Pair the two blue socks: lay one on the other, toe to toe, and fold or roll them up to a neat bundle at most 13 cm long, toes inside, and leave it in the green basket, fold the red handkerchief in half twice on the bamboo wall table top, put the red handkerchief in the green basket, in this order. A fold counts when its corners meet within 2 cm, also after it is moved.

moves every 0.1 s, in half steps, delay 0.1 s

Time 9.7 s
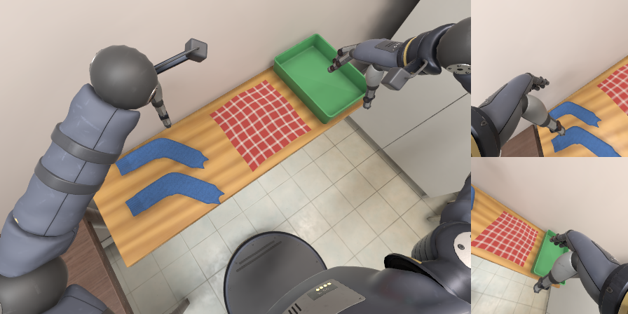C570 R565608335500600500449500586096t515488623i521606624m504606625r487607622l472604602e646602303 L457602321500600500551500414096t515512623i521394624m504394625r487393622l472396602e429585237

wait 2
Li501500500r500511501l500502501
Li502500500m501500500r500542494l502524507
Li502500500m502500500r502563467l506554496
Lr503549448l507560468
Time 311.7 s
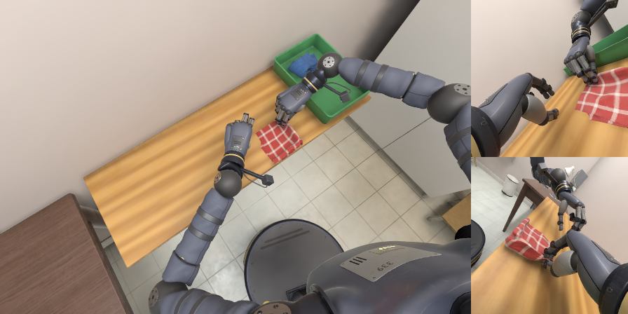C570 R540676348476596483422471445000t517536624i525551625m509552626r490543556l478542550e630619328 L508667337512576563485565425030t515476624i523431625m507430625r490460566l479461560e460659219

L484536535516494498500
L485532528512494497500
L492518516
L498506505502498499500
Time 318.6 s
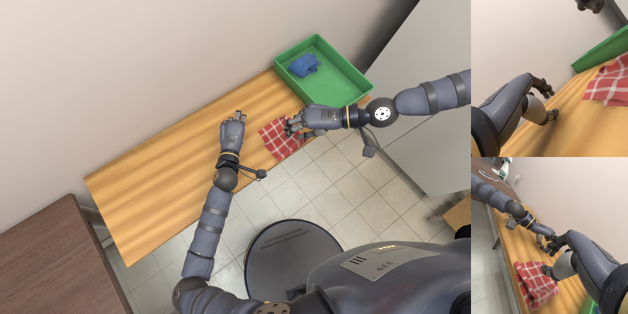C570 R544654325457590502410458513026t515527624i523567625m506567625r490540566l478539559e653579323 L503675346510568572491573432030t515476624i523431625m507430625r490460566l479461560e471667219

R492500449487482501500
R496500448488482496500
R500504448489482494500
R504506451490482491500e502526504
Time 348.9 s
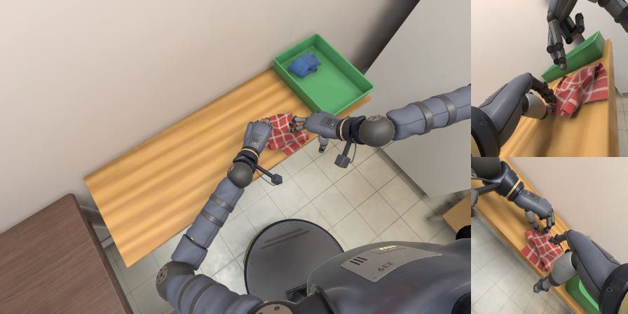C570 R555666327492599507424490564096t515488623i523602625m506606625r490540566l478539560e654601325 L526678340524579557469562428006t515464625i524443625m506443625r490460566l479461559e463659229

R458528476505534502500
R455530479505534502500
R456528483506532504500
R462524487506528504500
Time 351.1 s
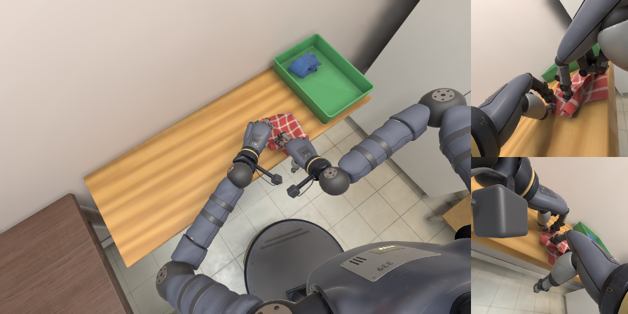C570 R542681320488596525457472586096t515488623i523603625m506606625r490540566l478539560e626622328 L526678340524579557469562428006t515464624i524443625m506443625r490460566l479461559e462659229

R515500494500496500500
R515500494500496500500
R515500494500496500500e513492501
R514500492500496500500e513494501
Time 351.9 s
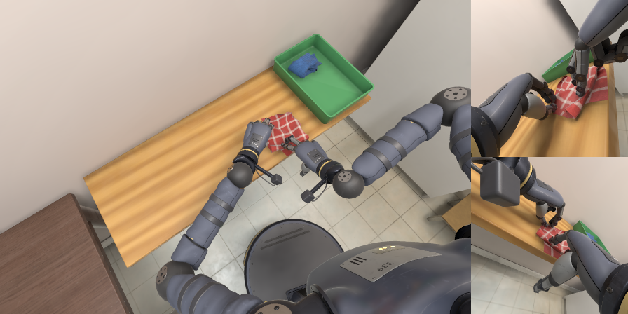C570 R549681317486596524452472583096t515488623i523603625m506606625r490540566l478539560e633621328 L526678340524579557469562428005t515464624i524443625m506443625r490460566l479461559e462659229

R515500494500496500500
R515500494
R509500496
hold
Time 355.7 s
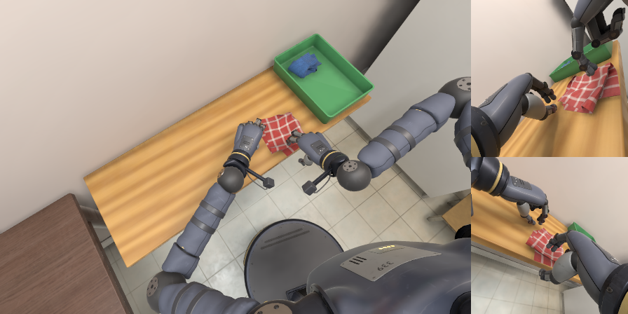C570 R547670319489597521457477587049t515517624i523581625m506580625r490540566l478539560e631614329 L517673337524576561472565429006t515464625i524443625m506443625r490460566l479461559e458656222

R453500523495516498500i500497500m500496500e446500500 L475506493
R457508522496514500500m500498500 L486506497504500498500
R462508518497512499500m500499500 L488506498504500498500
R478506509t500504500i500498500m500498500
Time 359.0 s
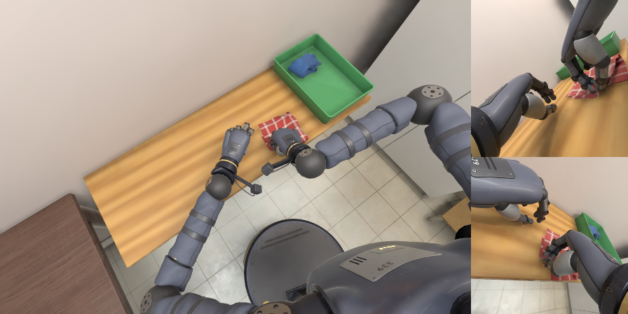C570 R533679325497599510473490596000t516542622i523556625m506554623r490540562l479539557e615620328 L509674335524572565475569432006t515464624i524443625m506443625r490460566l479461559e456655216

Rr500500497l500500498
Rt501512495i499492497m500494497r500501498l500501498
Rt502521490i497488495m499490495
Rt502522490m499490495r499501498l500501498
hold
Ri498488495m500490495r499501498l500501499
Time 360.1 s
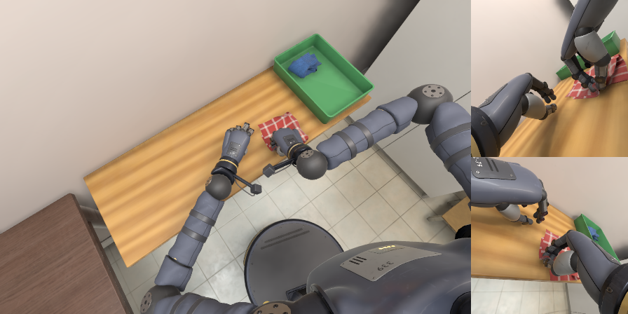C570 R534677325496599514471486595000t516542623i523555625m506554624r490543556l478542551e615619328 L509674335524572565475569432006t515464624i524443625m506443625r490460566l479461559e456655216

R515470494525492509500t502523489m499488494
R513470495525492509500
R514472498523490508500
R515472500523490508500i496488495e513482506
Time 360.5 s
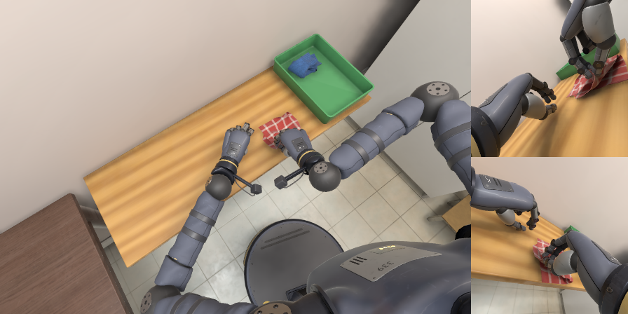C570 R536671324488594532467466588000t516543623i524554625m505552624r490543556l478542551e617617329 L510674335524572565475569432006t515464624i524443625m506443625r490460566l479461559e456655216

R515472500521492509500e513482506
R513472501518494508500e512486504
R514474503518494508500e514486503
R510484503513496506500
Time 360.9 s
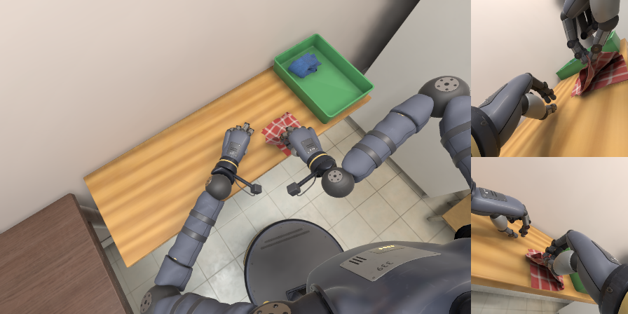C570 R539664325480587545465451580000t516543623i523554625m504552624r490543556l478542551e620614330 L509674335524572565475569432006t515464624i524443625m506443625r490460566l479461559e456655216

R503494501505498502500
R500500500
hold
hold
R503494503
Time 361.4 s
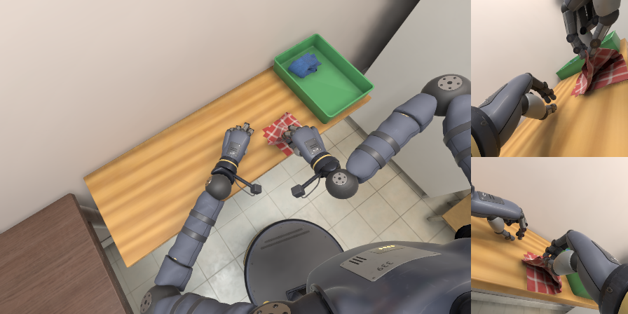C570 R540663325478585548464447577000t516543623i522554625m504552624r490543556l478542551e622613330 L509674335524572565475569432006t515464624i524443625m506443625r490460566l479461559e456655216

R507488506503498501500
R507484508
R508484510503498501500
R508482510
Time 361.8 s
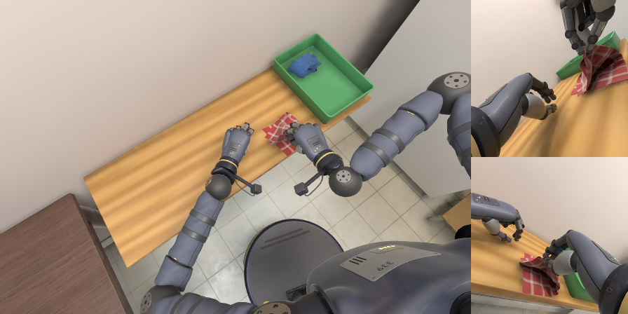C570 R541660327477584549464446576000t516543623i522554625m504552624r490543556l478542551e624611330 L510674335524572565475569432006t515464624i524443625m506443625r490460566l479461559e456655216

R510482509503498501500
R509484507503496501500
R507484508
R505488507
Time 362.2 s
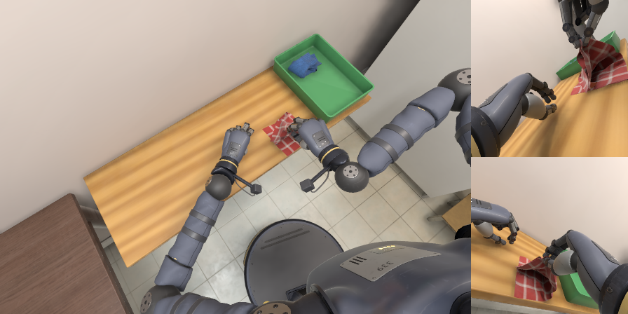C570 R543656329475583550463444574000t516543623i522554625m504552624r490543556l478542551e628608331 L509674335524572565475569432006t515464624i524443625m506443625r490460566l479461559e456655216

hold
hold
hold
R507506491503494501500
R512512482506490504500e515502500
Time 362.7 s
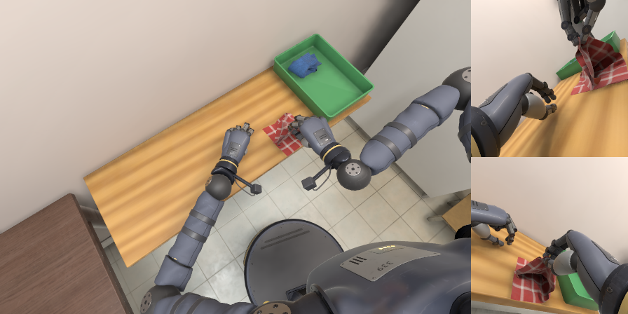C570 R544655329475583550462444574000t516543623i522554625m504552624r490543556l478542551e630607331 L509674335524572565475569432006t515464624i524443625m506443625r490460566l479461559e456655216

R513514480507488506500e514504498
R511514478506488504500
R511514480508488503500
R511516480506488504500
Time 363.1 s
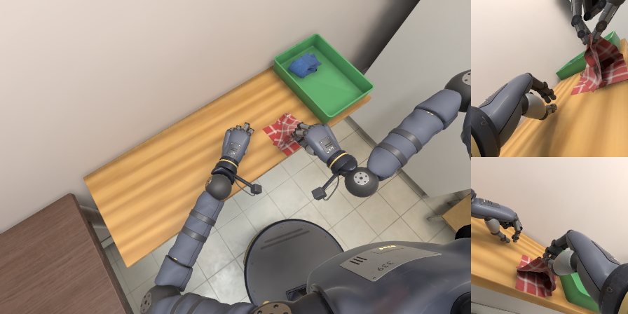C570 R546658325467579551458439567000t516543623i522554625m504552624r490543556l478542551e632609330 L509674335524572565475569432006t515464624i524443625m506443625r490460566l479461559e456655216

R510520481506488504500
R508520484506490504500e519524494
R507520486503492503500e522530491
R507522484503490503500e521530489
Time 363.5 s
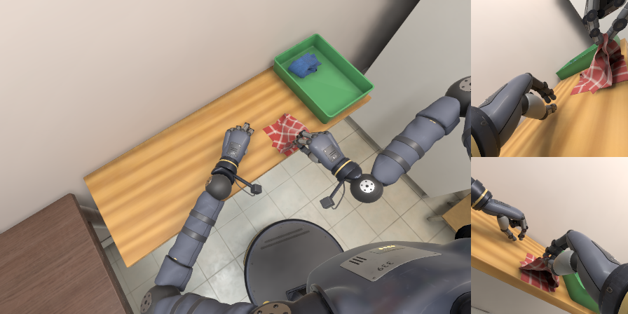C570 R548662321461576552454435561000t515543623i522554625m504552624r490543556l478542551e636613329 L509674335524572565475569432006t515464624i524443625m506443625r490460566l479461559e456655216

R505524485504490505500e520528490
R506522487504492505500e520526490
R505514491e512516493
Re504504498
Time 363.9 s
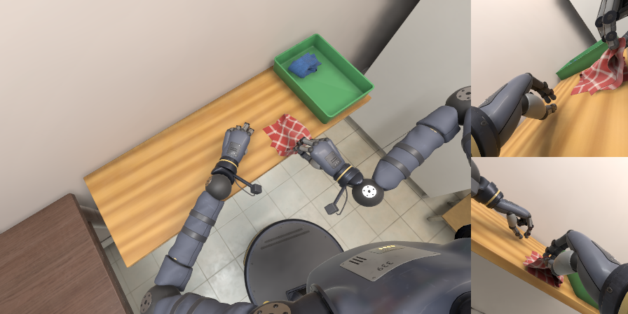C570 R549667318456573551452432556000t515543623i522554625m504552624r490543556l478542551e641619327 L509674335524572565475569432006t515464624i524443625m506443625r490460566l479461559e456655216

hold
hold
Li498494500m498493500
Lm498494499
Li498488503m499492501
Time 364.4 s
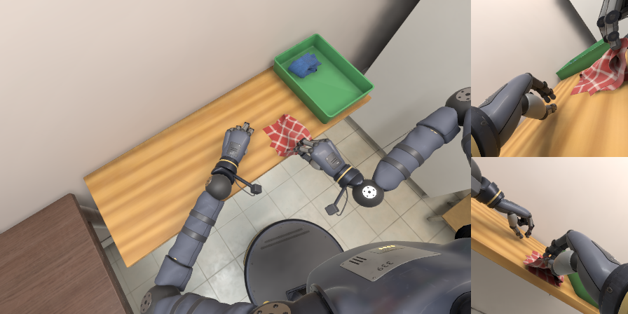C570 R549667318455573551452432556000t515543623i522554625m504552624r490543556l478542551e641619327 L509674335524572565475569432009t515464624i522440625m505439625r490460566l479461559e456655216

Li498488502m500488504
Li499488501m500488503
Li500488501m500488503
Li500488500m500488502
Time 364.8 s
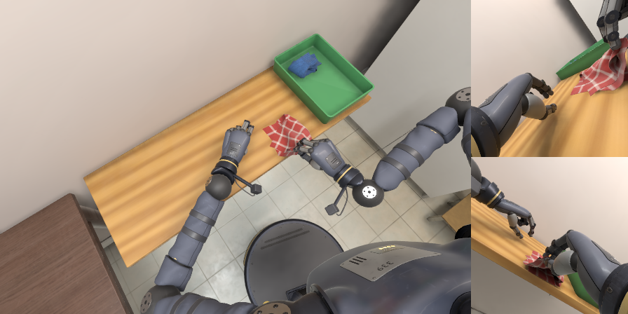C570 R549667318455573551452432556000t515543623i522554625m504552624r490543556l478542551e641619327 L509674335524572565475569432023t515464624i521425628m505426628r490460566l479461559e456655216

Li500488499m500488501
Li500488499m500487501
R500500500502500499500 Li501488498m500487500
Li501488498m500487499
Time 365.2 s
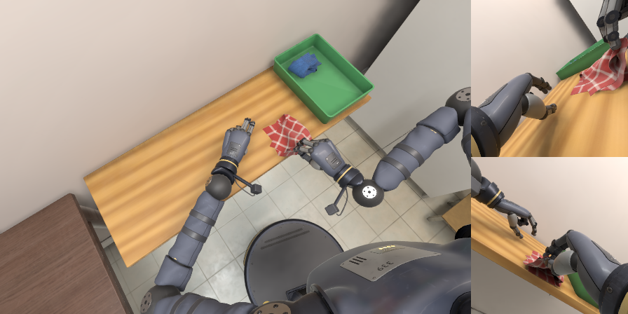C570 R549667318456573551452432556000t515543623i522554625m504552624r490543556l478542551e641619327 L509674335524572565475569432039t515464624i521409627m505410630r490460566l479461559e456655216

Li501488497m499488499
L503500497499500498500i500488497m499488498
L514496481495504489500i500488496m500490497
L529492465492508480500i501489496m500491497
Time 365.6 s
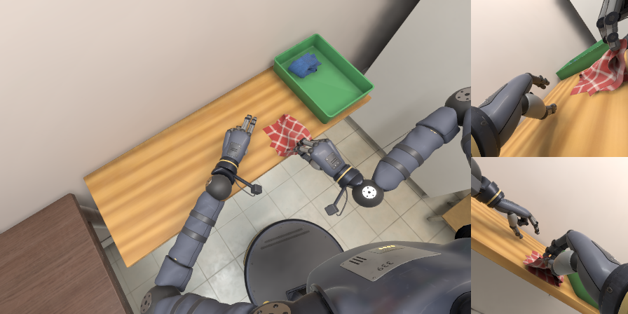C570 R549667318456573552452432555000t515543623i522554625m504552624r490543556l478542551e641619327 L510674334526572564476569432055t515464624i522393624m504394628r490460566l479461559e456655216

L538492454488510475500i501491496m500491497
L541492453485512474500m500491496
L540494456485514474500
L539496458488514475500
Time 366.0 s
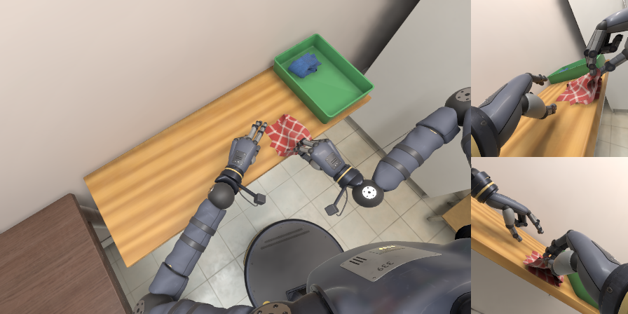C570 R549667318456573552452432555000t515543623i522554625m504552624r490543556l478542551e641619327 L519672324544571554483566427066t515464624i523383619m504382624r490460566l479461559e453652212

L539504463487516479500
L537510468489516483500
L536512472489516483500
L537512474488518486500
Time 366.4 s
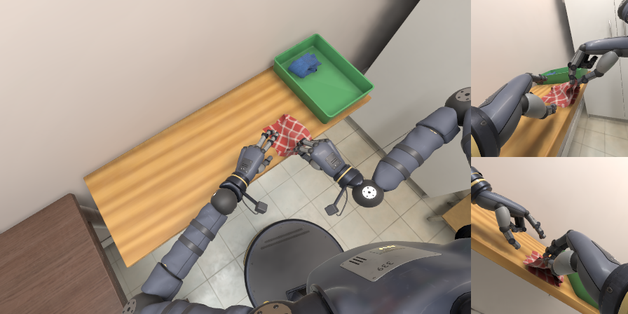C570 R549667318456573552452432555000t515543623i522554625m504552624r490543556l478542551e641619327 L528673315560568542484562423067t515464624i523383619m504380623r490460566l479461559e449647213

L531510481491514489500
L526508489492510490500
L525506498495506493500
L522502506
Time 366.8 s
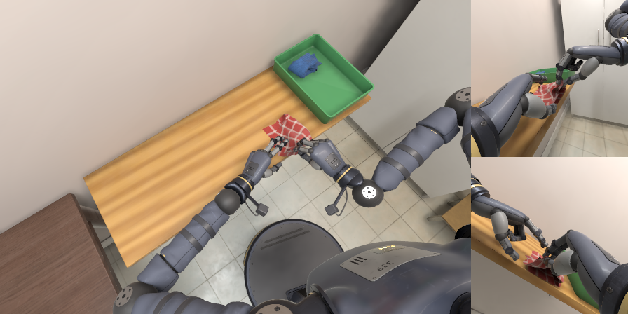C570 R549667318456573552452432555000t515543623i522554625m504552624r490543556l478542551e641620327 L535675312570565531482558420067t515463624i523383619m504380623r490460566l479461559e446642218

L521502509
L518502512
L518502512
L516502513
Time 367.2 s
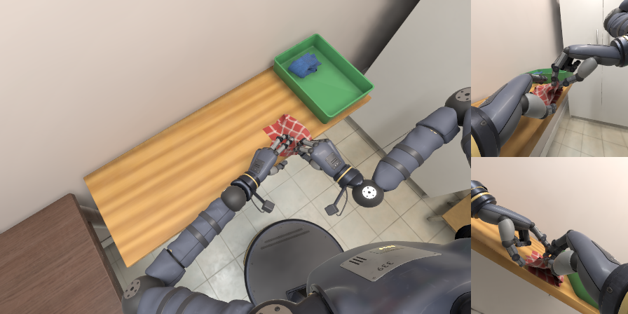C570 R549667318456573552452432555000t515543623i522554625m504552624r490543556l478542551e641619327 L540675314570564531482558421067t515463624i523383619m504380623r490460566l479461559e449646221

L518502512
L518502512
L518502512
L515502511
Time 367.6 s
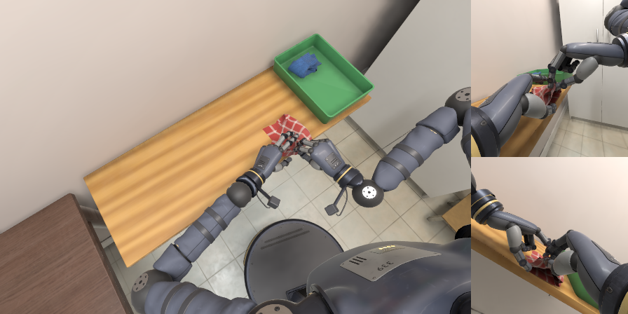C570 R549667318456573552452432555000t515543623i522554625m504552624r490543556l478542551e641619327 L544676317570564531482558421067t515463624i523383619m504380623r490460566l479461559e452649224

L511500506
L503500503
hold
hold
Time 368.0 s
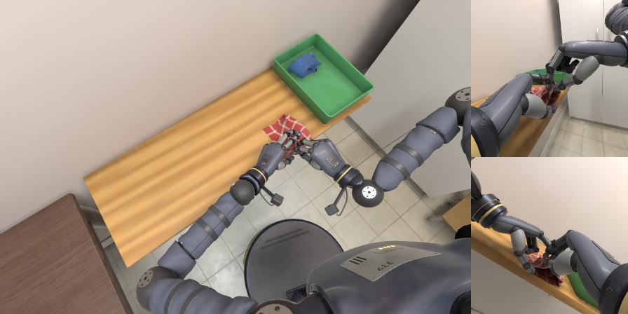C570 R549667318456573552452432555000t515543623i522554625m504552624r490543556l478542551e641619327 L545676318570564531482558420067t515463624i523383619m504380623r490460566l479461559e454651226

Re507508497 L497498508503502503500
R500502500 L492498516506502509500
R500504500e510516492 L489498520506502509500
R497506499500502500500e507522491 L488498518506502509500
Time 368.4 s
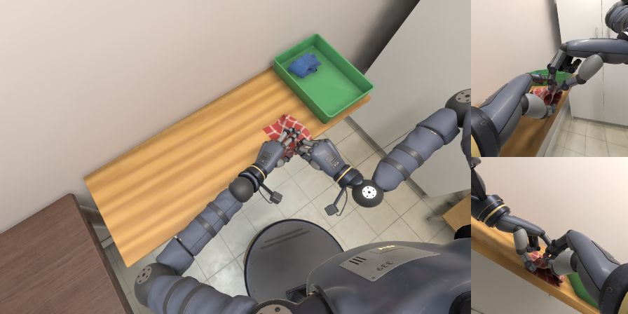C570 R549667318456573552452432555000t515543623i522554625m504552624r490543556l478542551e642621326 L544676320568566532479559422067t515463624i523383619m504380623r490460566l479461559e453650228

R499506498e501518493 L490498517506502509500
R499506498500502500500 L492496516508502510500
R498506501500504500500 L492496516512502513500
R498508501500504500500 L489496515513502516500
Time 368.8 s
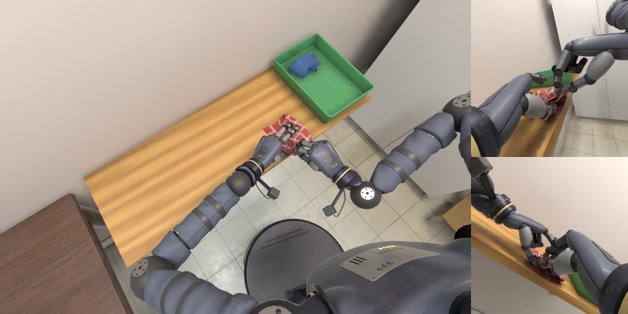C570 R549669318457573553453432556000t515543623i522554625m504552624r490543556l478542551e642624325 L542675324564569535474562426067t515463624i523383619m504380623r490460566l479461559e452646232

R497510499500504500500 L489496515514502518500
R497510499500504500500 L492496516514502518500
R497510499500504500500 L492494516514504518500
R497508499500504500500 L491494515513502516500
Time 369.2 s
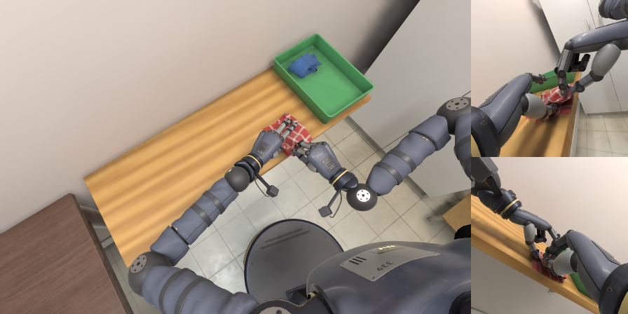C570 R548671318458573554455432558000t516543623i522554625m504552624r490543556l478542551e640627324 L539675328555573541464565433067t515463624i523383619m504380623r490460566l479461559e451645234

L495498509508500510500
hold
R500500500
hold
L501498502500502500500
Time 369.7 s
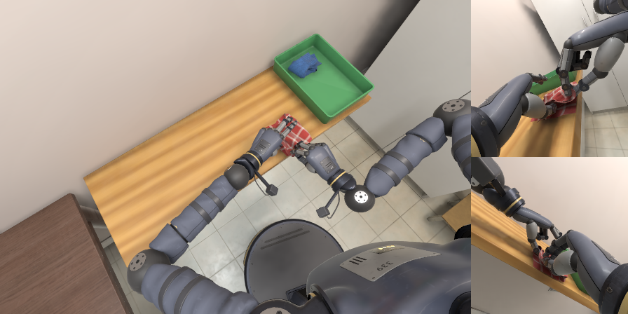C570 R548672318459573555456432558000t516543623i522554625m504552624r490543556l478542551e639628324 L538674330551574545459566437067t515464624i523383619m504380623r490460566l479461559e451644236

L502498504503510507500
L501498508506518515500
L500496511509522518500
L499496509507520517500
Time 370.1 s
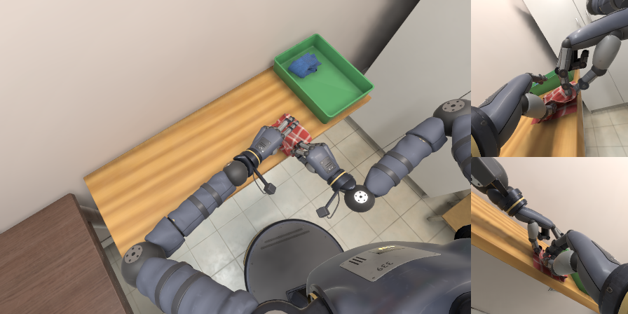C570 R548672318459573555456432558000t516543623i522554625m504552624r490543556l478542551e639628324 L539674331550575543451565442067t515464624i523383619m504380623r490460566l479461559e448637241

L500498504504510509500
hold
hold
hold
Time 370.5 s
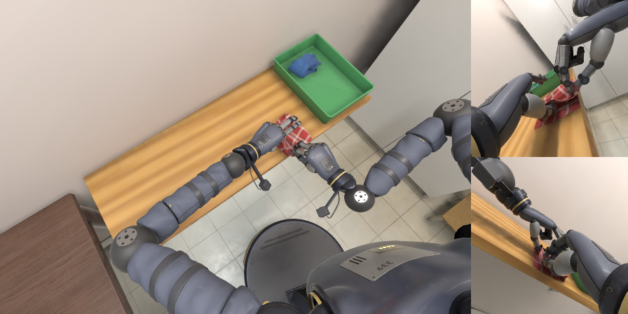C570 R548672318459573555456432558000t516543623i522554625m504552624r490543556l478542551e639628324 L538674332548577542442563449067t515464624i523383619m504380623r490460566l479461559e447628248

Li500502501m500503501
Li499511505m500512503
Li499512505m499512503
Li501512505m499512503
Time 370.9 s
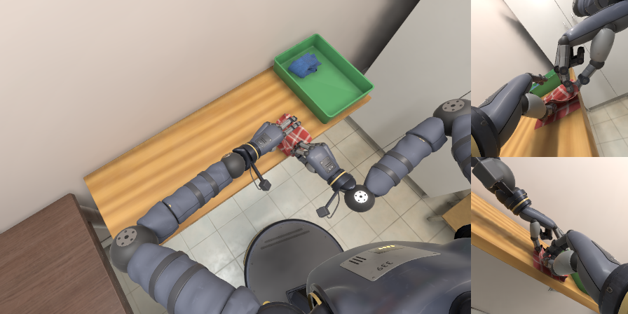C570 R548672318459573555456432558000t516543623i522554625m504552624r490543556l478542551e639628324 L538674332548577542442563449063t515464624i522386621m504385624r490460566l479461559e447628248

Li502512504m498513502
Li502512503m499513501
Li500512503m500512501
Li499512502m501511501
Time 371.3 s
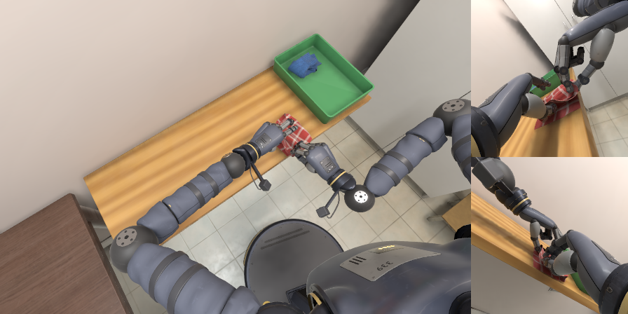C570 R548672318459573555456432558000t516543623i522554625m504552624r490543556l478542551e639628324 L538674332548577542442563449046t515464624i524403627m502403627r490460566l479461559e447628248

Li499512501m500510500
Li499512501m500510500
Li499512500m500509500
Li499512499m501509500
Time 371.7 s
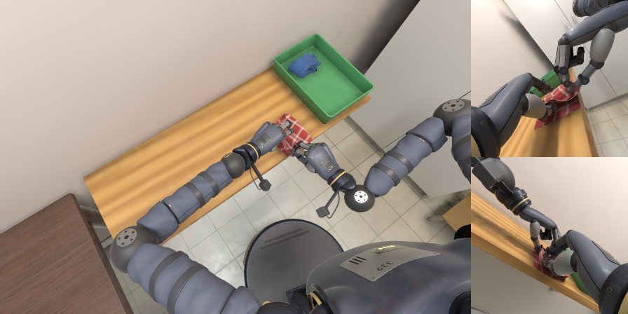C570 R548672318459573555456432558000t516543623i522554625m504552624r490543556l478542551e639628324 L538674332548577542442563449031t515464624i523419629m503416628r490460566l479461559e447628248

Li499512499m501509500
Li499511498m500509499
Li500509498m500509499
Lm500509499
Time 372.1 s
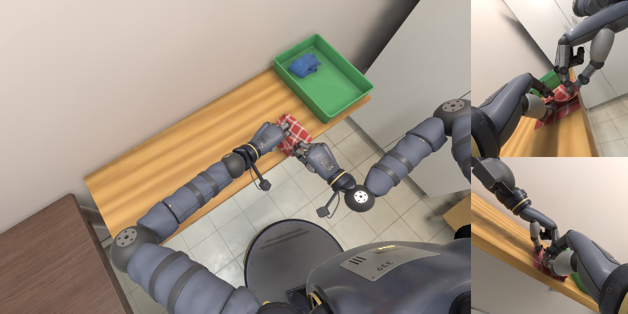C570 R548672318459573555456432558000t516543623i522554625m504552624r490543556l478542551e639628324 L538674332548577542442563449018t515464624i521434628m503428628r490460566l479461559e447628248

Li500504498m501508499
Lm501508499
hold
Lm500503499
